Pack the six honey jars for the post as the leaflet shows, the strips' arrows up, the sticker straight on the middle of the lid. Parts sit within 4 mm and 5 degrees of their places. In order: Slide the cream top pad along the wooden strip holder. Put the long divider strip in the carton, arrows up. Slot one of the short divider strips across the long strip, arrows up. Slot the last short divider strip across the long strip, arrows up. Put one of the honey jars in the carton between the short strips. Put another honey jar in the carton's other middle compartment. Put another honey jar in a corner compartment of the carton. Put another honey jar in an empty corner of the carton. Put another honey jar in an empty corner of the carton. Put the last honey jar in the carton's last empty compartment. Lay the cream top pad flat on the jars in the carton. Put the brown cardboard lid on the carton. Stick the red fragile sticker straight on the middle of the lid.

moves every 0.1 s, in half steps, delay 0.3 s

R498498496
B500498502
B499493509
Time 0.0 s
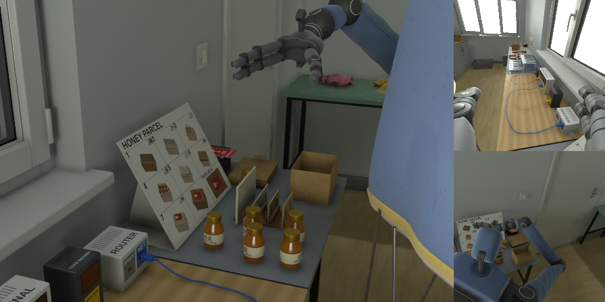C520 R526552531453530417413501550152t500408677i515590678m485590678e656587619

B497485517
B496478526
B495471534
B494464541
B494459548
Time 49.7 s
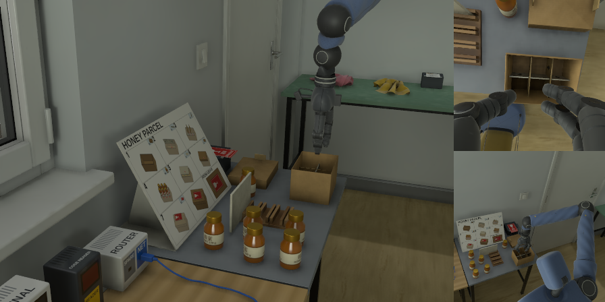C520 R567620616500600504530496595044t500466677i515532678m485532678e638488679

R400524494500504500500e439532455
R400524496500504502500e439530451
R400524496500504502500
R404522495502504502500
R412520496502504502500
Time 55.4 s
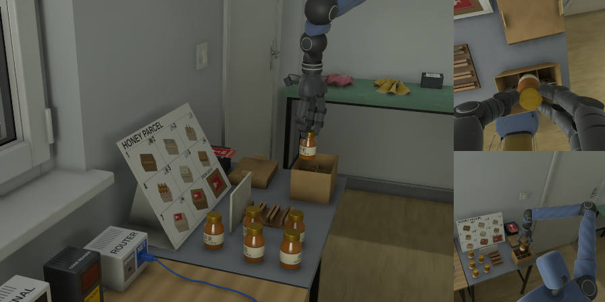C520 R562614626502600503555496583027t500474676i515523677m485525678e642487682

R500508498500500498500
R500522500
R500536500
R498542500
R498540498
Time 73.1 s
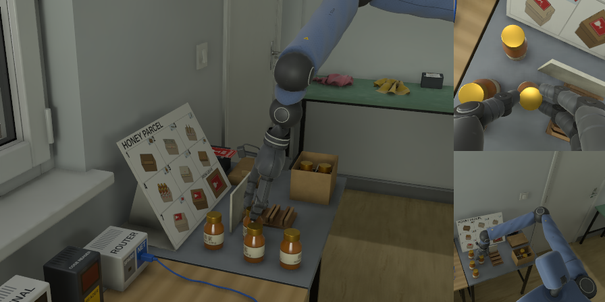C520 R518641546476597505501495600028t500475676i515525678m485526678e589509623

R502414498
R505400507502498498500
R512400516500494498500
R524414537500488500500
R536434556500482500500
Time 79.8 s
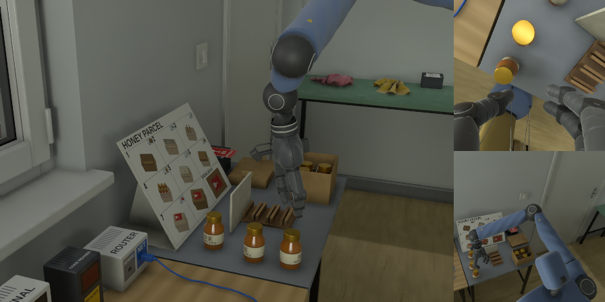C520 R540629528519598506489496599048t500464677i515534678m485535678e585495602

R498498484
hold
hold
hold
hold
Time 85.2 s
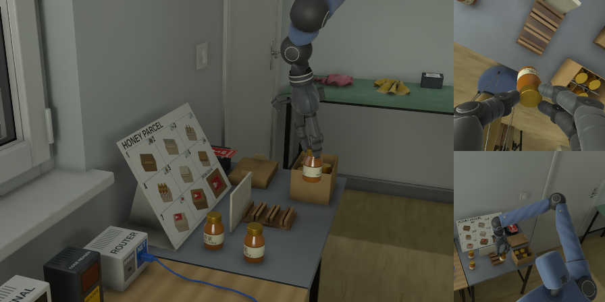C520 R557609574524597508489495599027t500475676i515523678m485525678e606472635

R535496597502496500500
R535496597500494498500
R535496595
R536496593502496498500
R534496592502496500500e551496546
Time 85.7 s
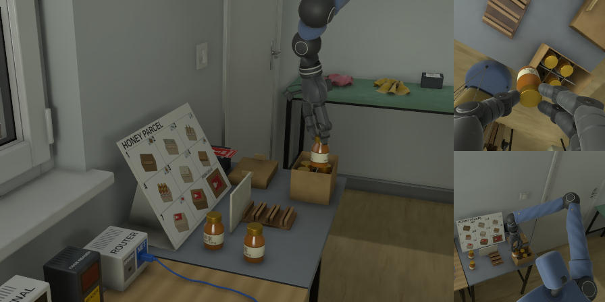C520 R567609601523597509486494599027t500475676i515523678m485525678e620471654

R532504586502496500500e548498542
R530512574502496500500e538508537
R517518546e518514522
R508518519
R502510502
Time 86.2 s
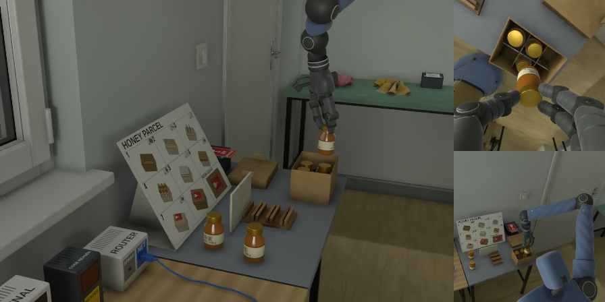C520 R577609628523597510481495598027t500475676i515523678m485525678e636469669

hold
hold
hold
hold
hold
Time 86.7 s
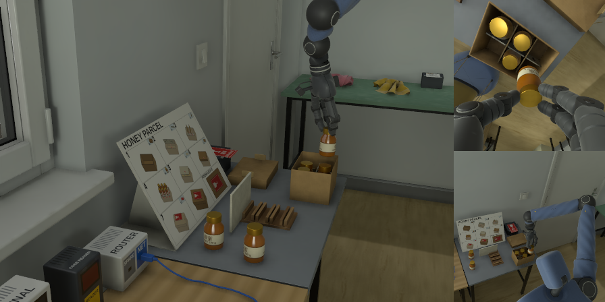C520 R579614635523597511480494598027t500475676i515523678m485525678e638471672

R500496496
hold
R500496496
R500496496
hold
R500498496
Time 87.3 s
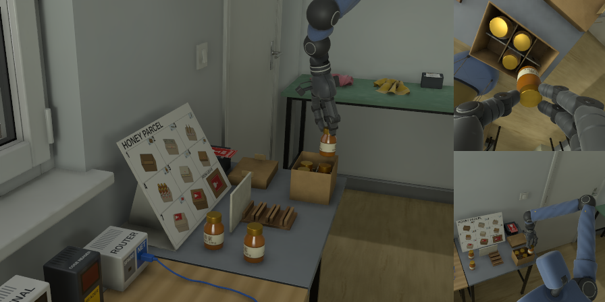C520 R579614635523597511480494598027t500475676i515523678m485525678e638471672

R500510498500498498500
R500524500
R504538502
R506544503
R506540501
R502534498
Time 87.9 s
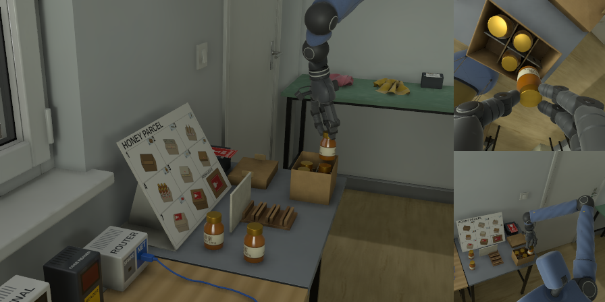C520 R579618635524596511480494598027t500475676i515523678m485525678e636473672

R500538496
R501544494e483548506
R500536496e490550513
R500524498t500509497i500493498m500492498e496544514
R502510498t500503499i500498499m500497499e501526510
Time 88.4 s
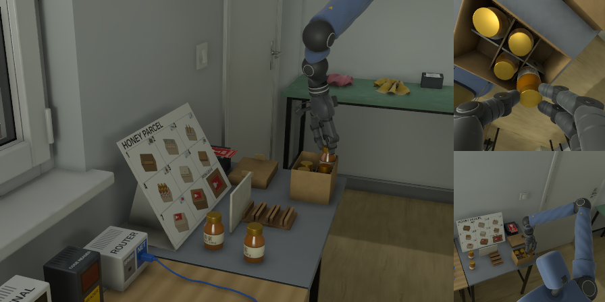C520 R580630635524596511480494598027t500475676i515523678m485525678e633482673

R502500496t500499500i500501500m500501500e500512504
Rt500498500i500502500m500502500e498506500
Rt500497500i500503500m500503500
Ri500504500m500503500
Rt500498500i500504500
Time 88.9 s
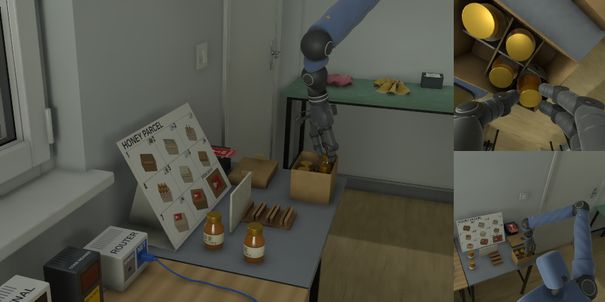C520 R580636635524597511480494598030t500473676i515525678m485526678e632490675

Rt500499500
Rt500499500m500502500
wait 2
R500482498
R500464498t500496500i500504500m500507500
R497438492t500495500i500505500m500506500
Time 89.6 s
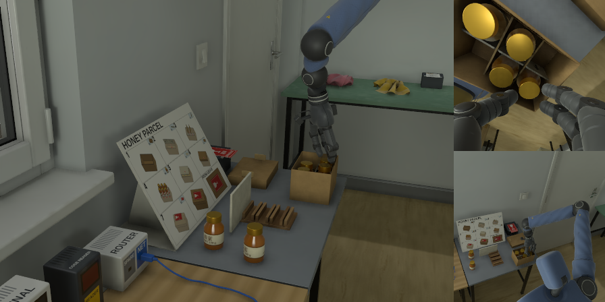C520 R579636635524597511480494598036t500470676i515529678m485528678e632490675

R492420483502500502500t500495500m500504500
R482424462502504504500
R471442440501506506500
R459470423501508508500e467490468
R454494410499510510500e456504463
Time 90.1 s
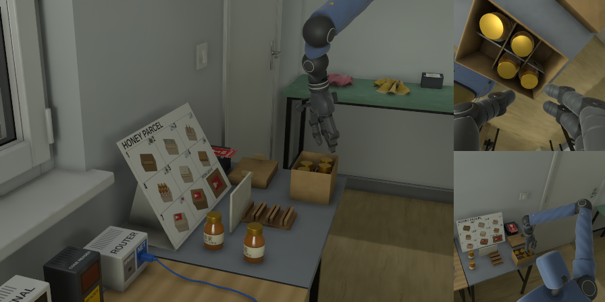C520 R578624634523597511480493598046t500465676i515533678m485535678e635482675

R451506404499510512500
R452510406501510512500
R452512406500510514500
R452512406498510514500
R452512406498510514500e449518450
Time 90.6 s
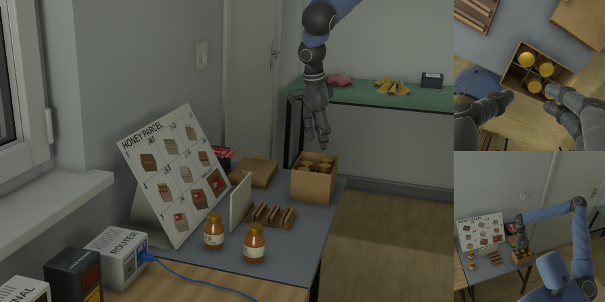C520 R567617613515598510488492599048t500464676i515534678m485535678e626480665

R453512404501510512500e448518446
R451510404501510512500e450524446
R452512406498510514500e454526446
R452512408498510514500e454524442
R452512408500510514500e453524436
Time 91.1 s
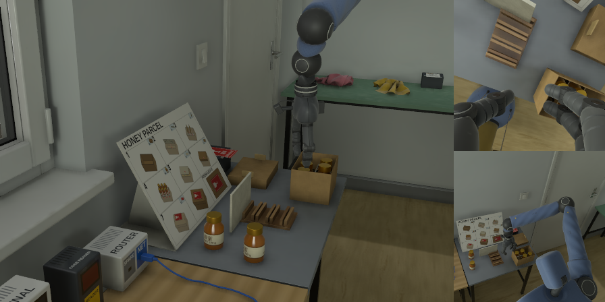C520 R553621587505599510499490600048t500464676i515534678m485535678e611484651

R453512404500510514500e454526430
R453512404498510514500e458526431
R452512406498510514500
R454512406500510514500
R454512406501510512500
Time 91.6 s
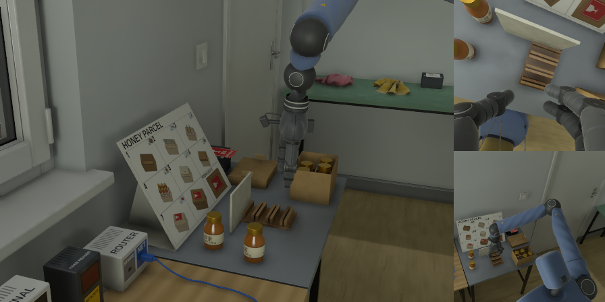C520 R539625562495599510510491599048t500464676i515534678m485535678e597490632

R452512406500510514500
R454512410500508514500
R459510419499508512500
R471506440499506510500
R484504464499504506500
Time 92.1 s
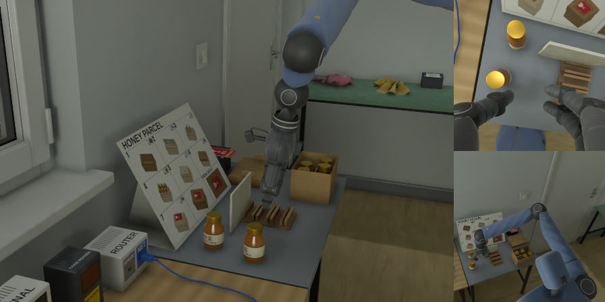C520 R524629536485598511521492597048t500464676i515534678m485535678e586497610

R494500485500502504500
R500498496
hold
hold
hold
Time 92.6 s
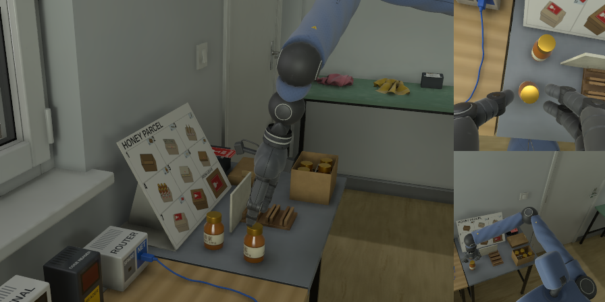C520 R517631522479597512527494596048t500464676i515534678m485535678e582501597

hold
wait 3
R502508500
R504520500t500503500i500497500m500497500
R504530498i500498500m500498500
R502532498i500498500m500497500
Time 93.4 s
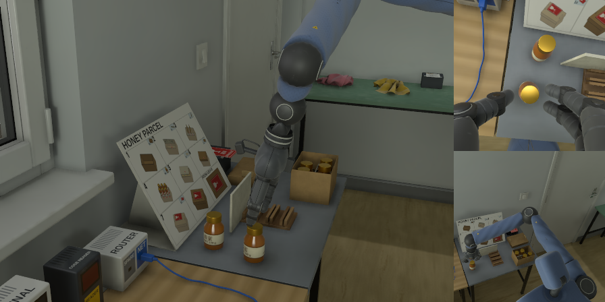C520 R517631522478597512526494596048t500464676i515534678m485535678e582501597

R502528500t500503500i500497500m500497500
R502522500t500508498i500493499m500494499
R502510498t500500501i500500501m500500501
R502500498i500502500m500502500
Rt500496501
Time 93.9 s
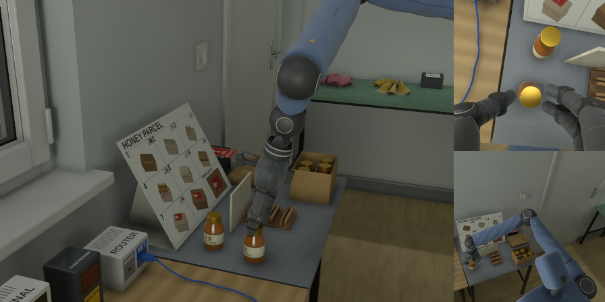C520 R517639523478597512526494596042t500467676i515532678m485531678e581506597

Rt500505500i500495500m500495500
Ri500495500m500496500
Ri500495500m500496500
Rt500504500i500495500m500495500
Rt500501500i500500499
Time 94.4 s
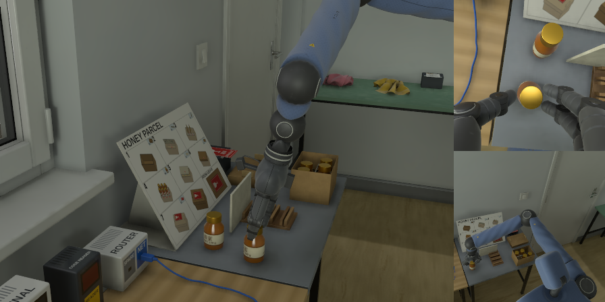C520 R517641523478597512526494596039t500469677i515530678m485531678e581507597

Ri500499500m500500499
Rt500506498i500495499m500497499
Rt500511496i500491498m500494498
Ri500492498
Rt500510497i500492498m500493498
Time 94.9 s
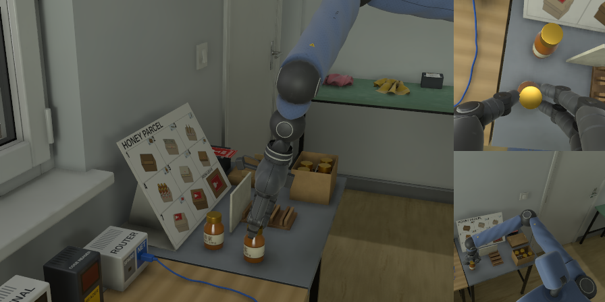C520 R517641523478597512526494596031t500473677i515527678m485526678e581507597

hold
Rt500510497
Ri500491497
R502492500t500511497m500492498
R502478500
R500452498t500512496i500490497m500491498e504468496
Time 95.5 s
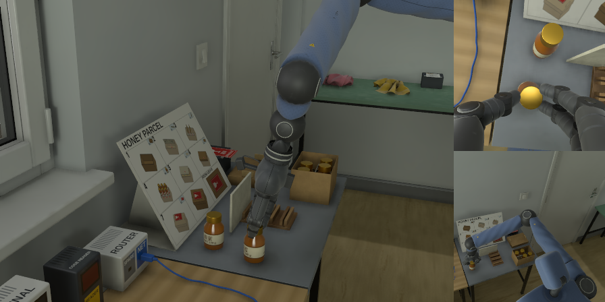C520 R517641523478597512526494596028t500475676i515526678m485526678e581507597

R502426498t500513496i500489497
R504406502
R505398511500502500500t500512496i500490497m500491497
R513406526500504498500
R523422549500508498500t500510496i500491497m500492497
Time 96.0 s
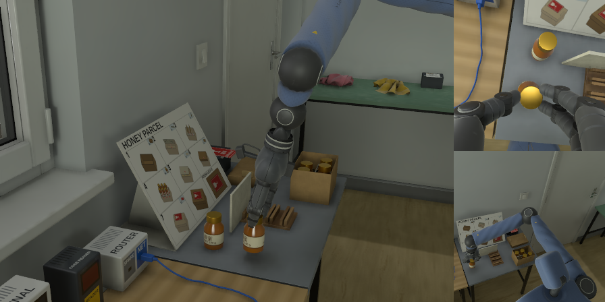C520 R517631523478597512526494596027t500475676i515525678m485525678e583500597

R532446572500510500500
R536472587500512500500e533458564
R540488593502514498500t500511496e536450554
R542492593502514498500t500512496i500490497m500491498e535468562
R542496591500514500500t500513496e535488577
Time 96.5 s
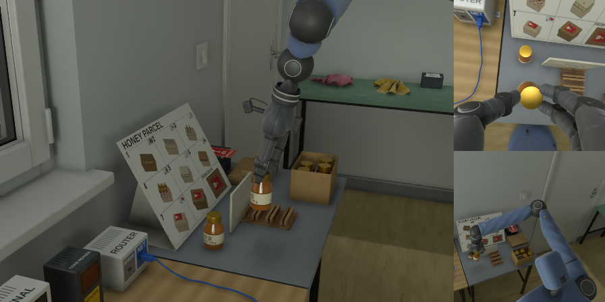C520 R522609534478597513531495595028t500475676i515525678m485525678e590485610

R542498593500514500500i500489497e537498581
R539498595500514498500m500491497e538500575
R540498593500514498500e540500573
R542496591502514498500e544500574
R542496591502514498500t500511496i500490497e546500572
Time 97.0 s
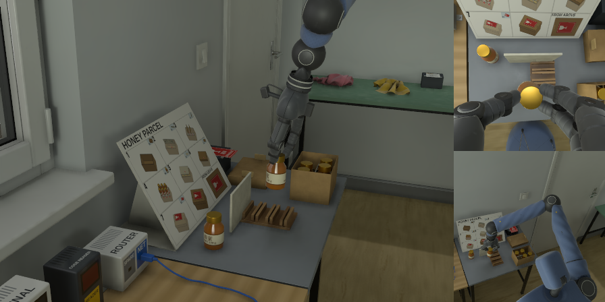C520 R533608560480597515544495590027t500475676i515525678m485525678e601477629

R542496591500514500500e550500570
R542496591500514500500e552502570
R542498593500514498500e554504569
R540496593502514498500
R540496593502514500500
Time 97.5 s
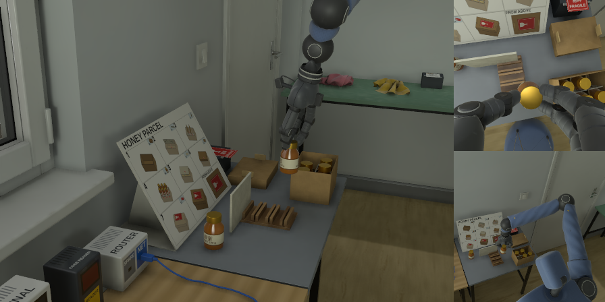C520 R545608587483597517555495583027t500475676i515525678m485525678e614476650

R540496591500514500500
R542496593502514498500e564506560
R542496593502514498500e564504554
R538500587502512500500e563510552
R535508579502512500500e558524553
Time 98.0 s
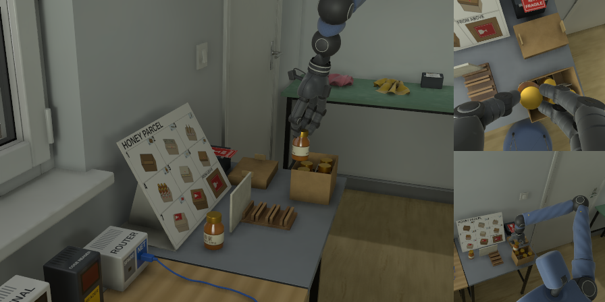C520 R556608613485597519566495575027t500475676i515525678m485525678e632477669

R527514560500510498500e541536543
R514520532
R505516509502502500500
hold
hold
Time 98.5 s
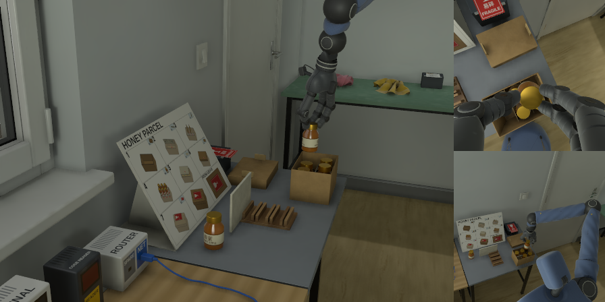C520 R566611637488597521574495567027t500475676i515525678m485525678e648481683

hold
R502496498
R502502500
R504512500
R504524502500498498500
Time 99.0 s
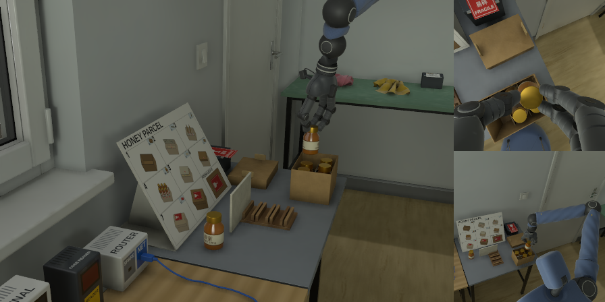C520 R567613638488597522574494566027t500475676i515525678m485525678e648482684

R501536506
R499540506
R502534502
R502528498
R502528496
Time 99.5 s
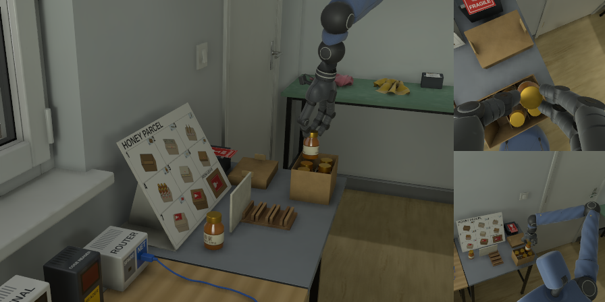C520 R567619640489597521574494567027t500475676i515525678m485525678e647486685

R500530496
R503534494e490524501
R503532494e492520501
R502522496
R502512498t500505499i500495499m500496499
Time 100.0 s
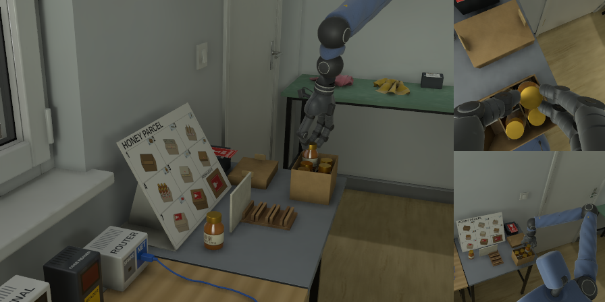C520 R567629640489597521574494567027t500475676i515525678m485525678e645493685

Rt500499500i500499500m500499500
Rt500499500i500502500m500502500
Rt500498500i500503500m500503500
R500498496t500496500i500504500m500504500
Rt500496500m500502500
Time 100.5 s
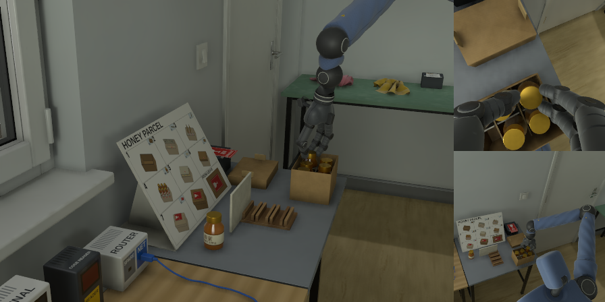C520 R567635640489597521574494567029t500474677i515525678m485525678e643496685

Rm500501500
R502498498i500503500
hold
hold
R500482498i500503501
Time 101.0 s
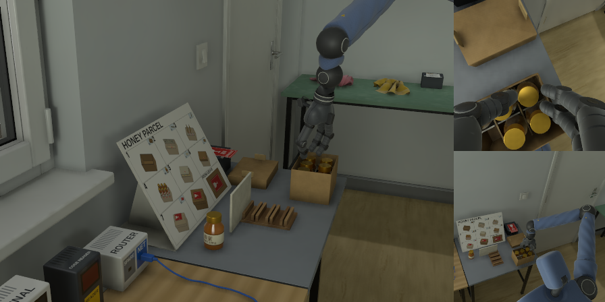C520 R567635640489597521574494567036t500469677i515528678m485529678e643496685

R500464496t500496500i500507501m500504500
R497438492500502500500t500495500m500506500
R492420485498504500500i500504500m500505500e511456493
R476422467496506498500i500501500
R460438447494508495500t500499500
R448466428493512495500
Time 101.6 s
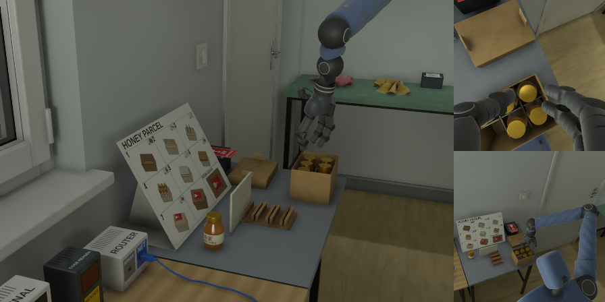C520 R566626639489597521575494566045t500466677i515534678m485533678e644492685

R439488416491514495500
R437504414489514495500e428518447
R439508414489514495500e430520446
R439506414490514497500e434524446
R440508412490514497500e437532448
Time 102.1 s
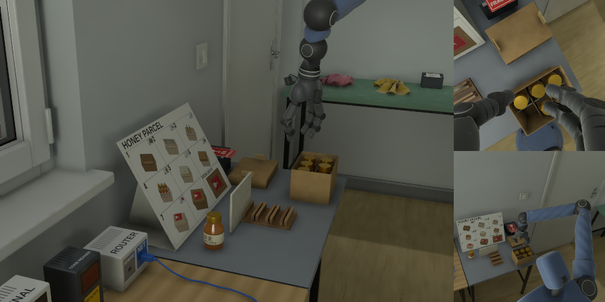C520 R553616622495599515581495559048t500464677i515535678m485534678e633486675

R440508412488514497500e440532447
R439510414488514497500
R437508414488514497500
R439508414490514497500
R439508414490514497500
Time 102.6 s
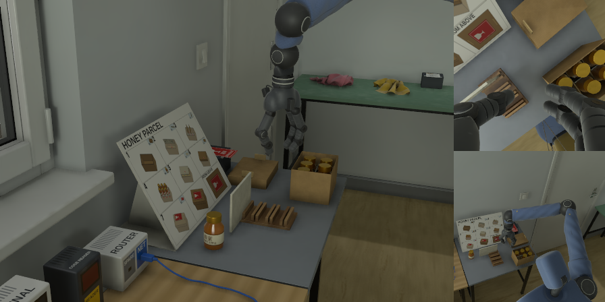C520 R536619598501600505588497548048t500464677i515535678m485534678e615492659

R440508412488514497500
R439508414488514497500e453534432
R439510414490514497500
R439508414490514497500
R442508413488514497500
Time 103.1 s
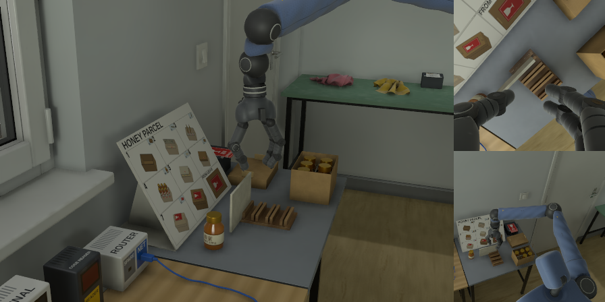C520 R518621575506600494593497535048t500464677i515535678m485534678e599501642

R441510415488516497500
R441510415490516497500
R445516421492514499500
R452522430492510499500
R469526454494506499500
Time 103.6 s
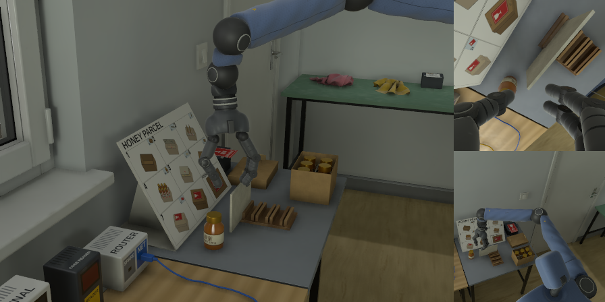C520 R501625551510598483597494522048t500464677i515535678m485534678e587511620

R488524479498504502500
R498514496
hold
hold
R502498496500500500500
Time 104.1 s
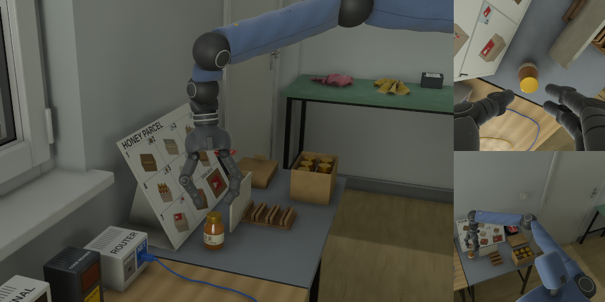C520 R492631538510597477599494515048t500464677i515535678m485534678e581520603

hold
hold
R502508500
R502520502t500503500i500497500m500497500
R502530500t500504499i500497499
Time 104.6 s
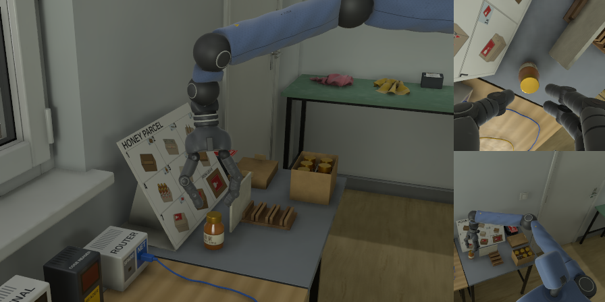C520 R491631538509597477599494515048t500464677i515535678m485534678e581520603

R500532500t500502500i500497500
R500528500t500504499i500496499m500497499
R502520498t500500501i500499500m500499500
R504510498t500499500
hold
